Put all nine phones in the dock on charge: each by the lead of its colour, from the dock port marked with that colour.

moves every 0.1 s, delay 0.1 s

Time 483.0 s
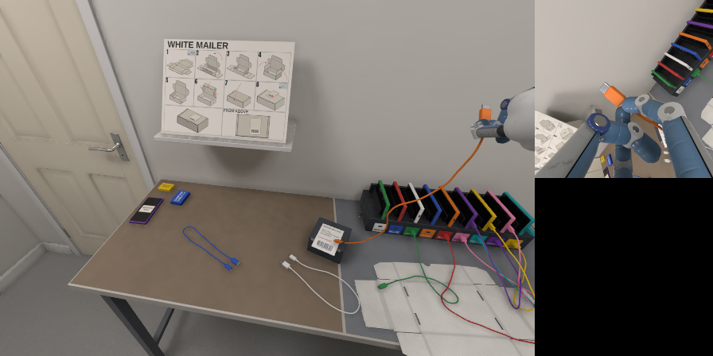C537 R602544343521545587491589456011t500527599i507503643m494502644e588557218

R510485477502511500500e481495485
R507490484501508500500e487497490
R504494491501504500500e492498495
Re496499498
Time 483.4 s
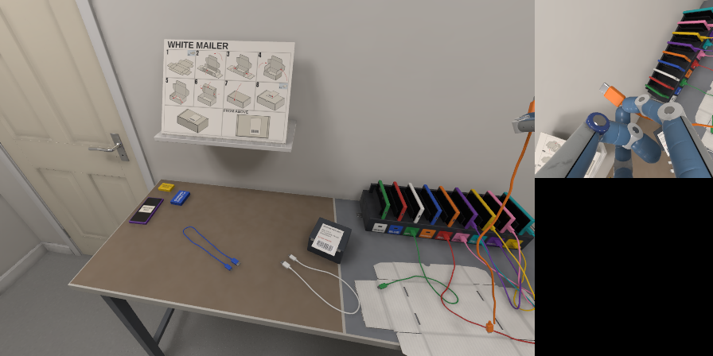C537 R606538334533543584484590460011t500527599i507503643m494502644e583556213

R500499499500501500500
R500500500
hold
hold
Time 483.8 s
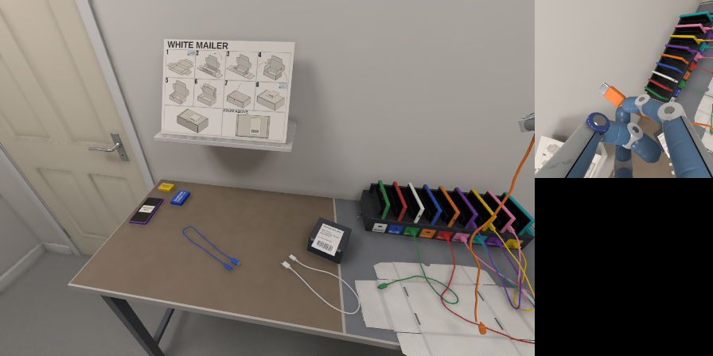C537 R607538334534542584484591461011t500527599i507503643m494502644e582555213

hold
hold
hold
hold
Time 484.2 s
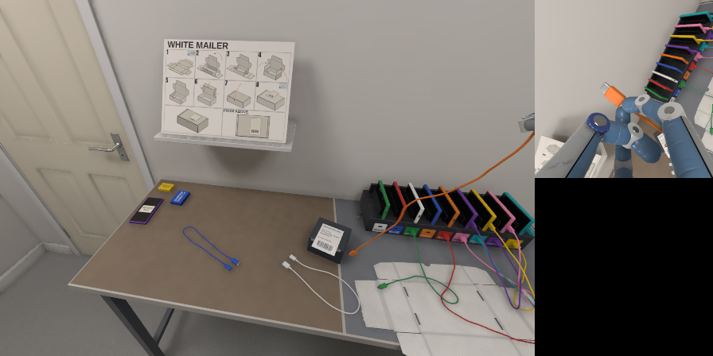C537 R607538334534542584484591461011t500527599i507503643m494502644e582555213

hold
hold
hold
hold
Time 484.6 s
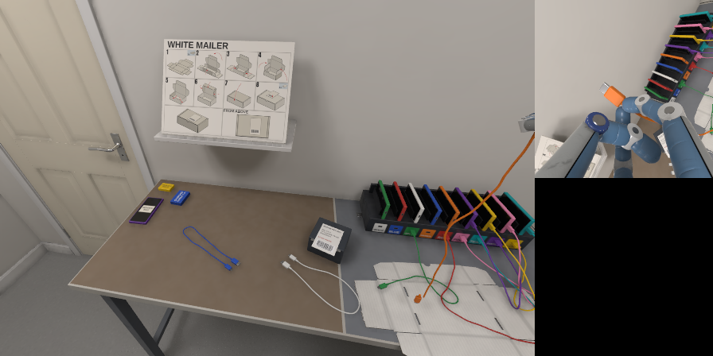C537 R607538334534542584484591461011t500527599i507503643m494502644e582555213

hold
hold
hold
hold
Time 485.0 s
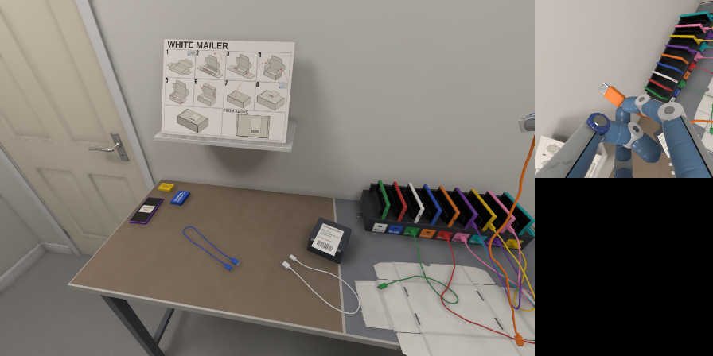C537 R607538334534542584484591461011t500527599i507503643m494502644e582555213

hold
hold
hold
hold
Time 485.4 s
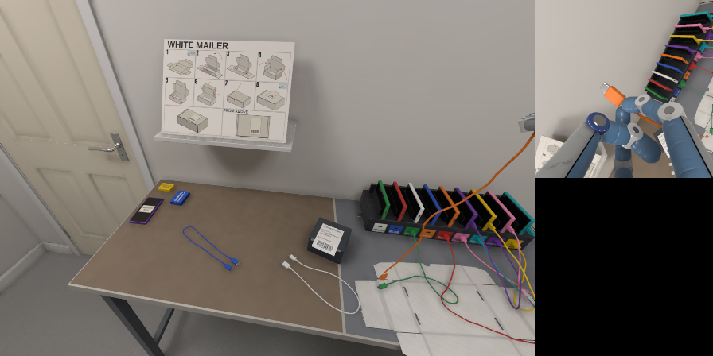C537 R607538334534542584484591461011t500527599i507503643m494502644e582555213

hold
hold
hold
hold
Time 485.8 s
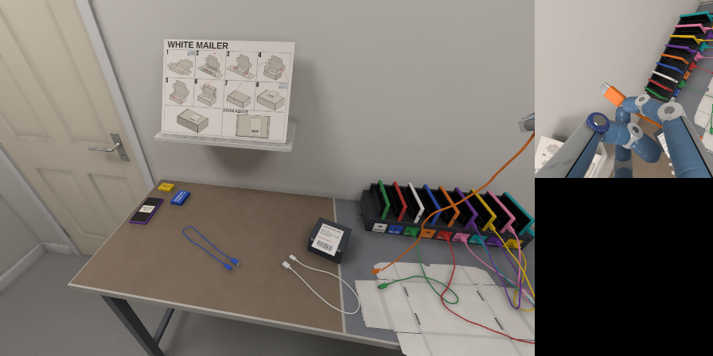C537 R607538334534542584484591461011t500527599i507503643m494502644e582555213

hold
hold
hold
hold
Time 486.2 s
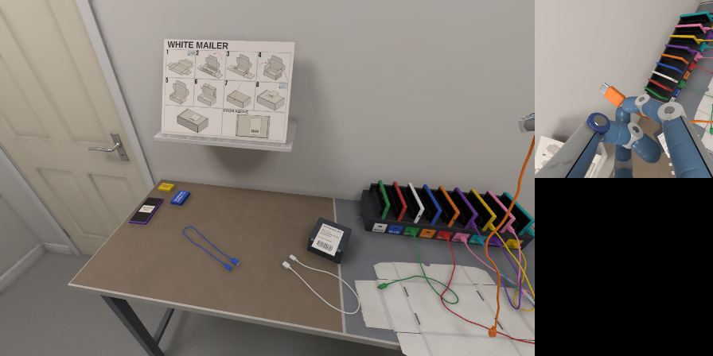C537 R607538334534542584484591461011t500527599i507503643m494502644e582555213

hold
hold
hold
hold
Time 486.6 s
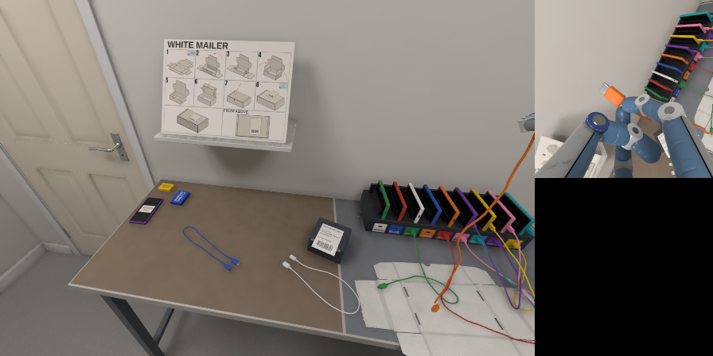C537 R607538334534542584484591461011t500527599i507503643m494502644e582555213

hold
hold
hold
hold
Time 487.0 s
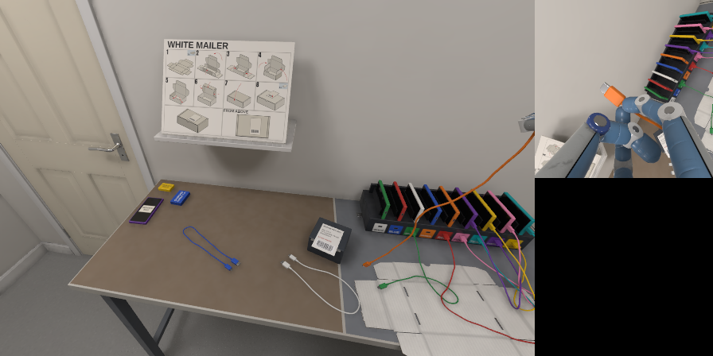C537 R607538334534542584484591461011t500527599i507503643m494502644e582555213

hold
hold
hold
hold
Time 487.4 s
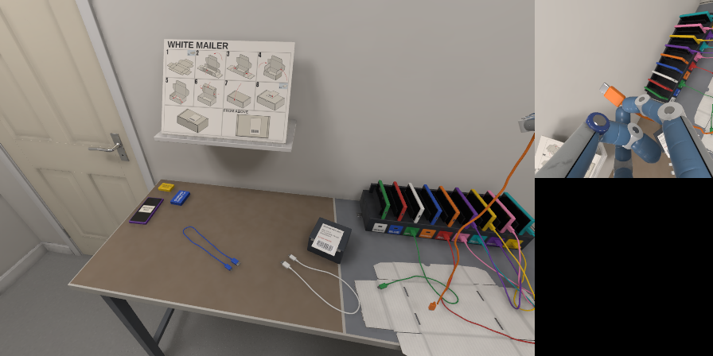C537 R607538334534542584484591461011t500527599i507503643m494502644e582555213

hold
hold
hold
hold
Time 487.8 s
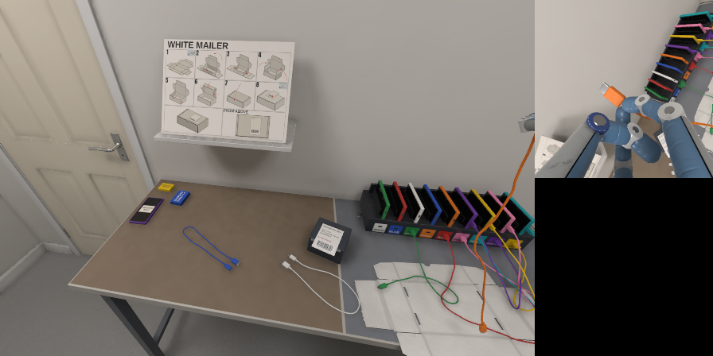C537 R607538334534542584484591461011t500527599i507503643m494502644e582555213

hold
hold
hold
hold
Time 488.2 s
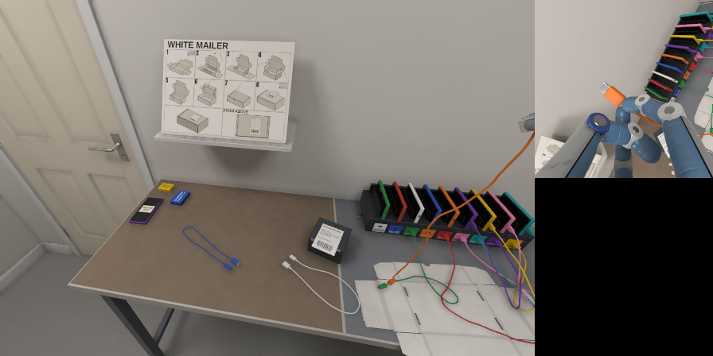C537 R607538334534542584484591461011t500527599i507503643m494502644e582555213

hold
hold
hold
hold
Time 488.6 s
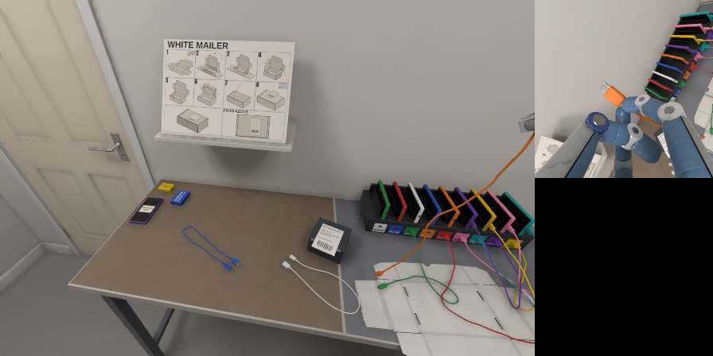C537 R607538334534542584484591461011t500527599i507503643m494502644e582555213

hold
hold
hold
hold
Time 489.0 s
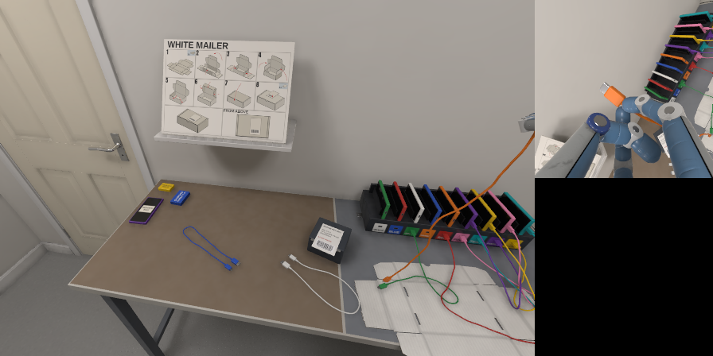C537 R607538334534542584484591461011t500527599i507503643m494502644e582555213

hold
hold
hold
hold
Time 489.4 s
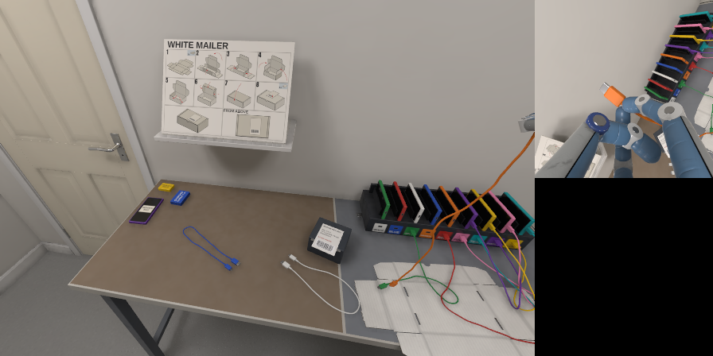C537 R607538334534542584484591461011t500527599i507503643m494502644e582555213

hold
hold
hold
hold
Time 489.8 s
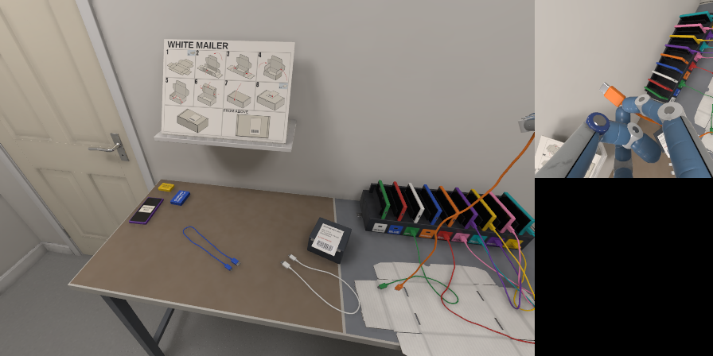C537 R607538334534542584484591461011t500527599i507503643m494502644e582555213

hold
hold
Re506502501
Re514506504
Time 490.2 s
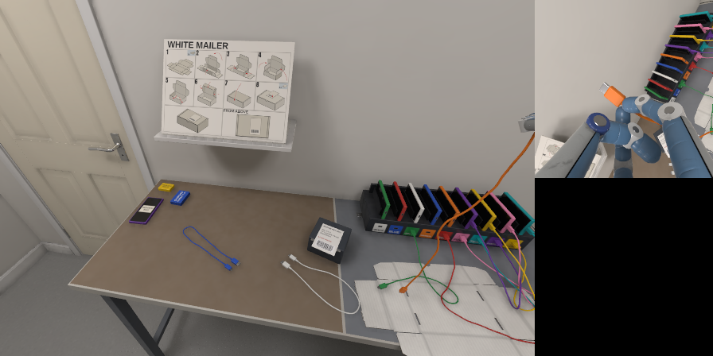C537 R607538334534542584484591461011t500527599i507503643m494502644e583556213

R500500500e520509506
Re517508506
hold
hold
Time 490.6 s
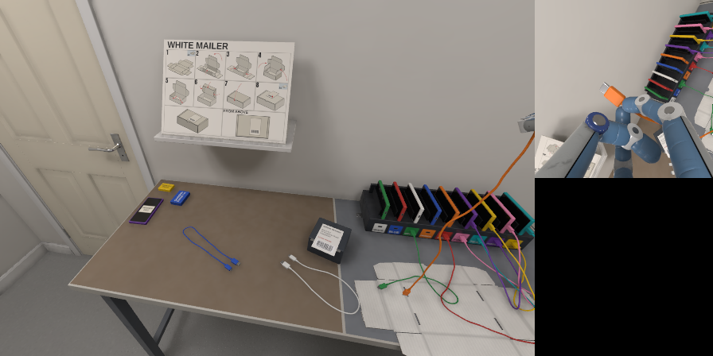C537 R606538333534542584484591461011t500527599i507503643m494502644e589559215

hold
hold
hold
hold
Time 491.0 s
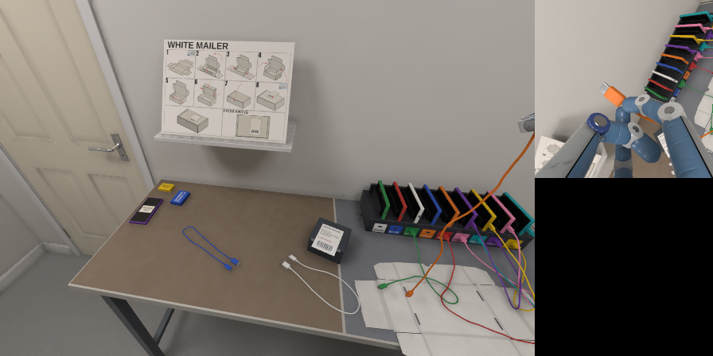C537 R606538334534542584484591461011t500527599i507503643m494502644e589559215

hold
hold
hold
hold
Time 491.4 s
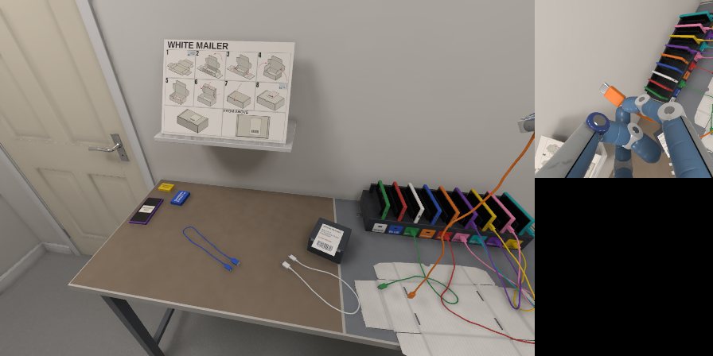C537 R606538334534542584484591461011t500527599i507503643m494502644e589559215

hold
hold
hold
hold
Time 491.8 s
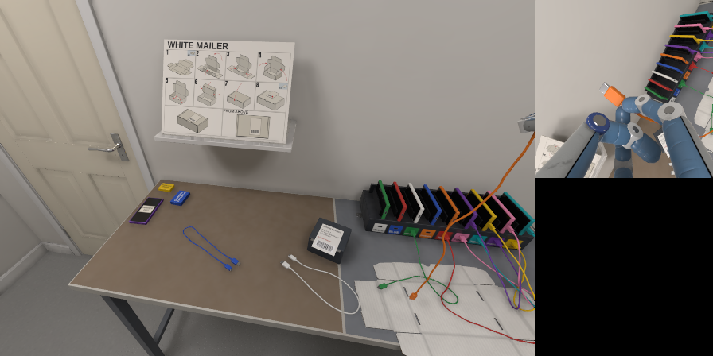C537 R606538334534542584484591461011t500527599i507503643m494502644e589559215

hold
hold
hold
hold
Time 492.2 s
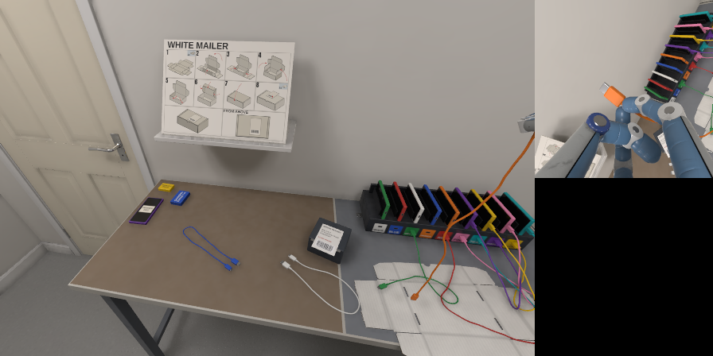C537 R606538334534542584484591461011t500527599i507503643m494502644e589559215

hold
hold
hold
hold
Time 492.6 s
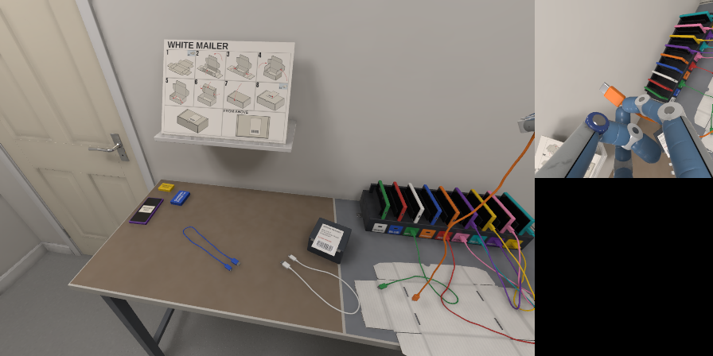C537 R606538334534542584484591461011t500527599i507503643m494502644e589559215

hold
hold
hold
hold
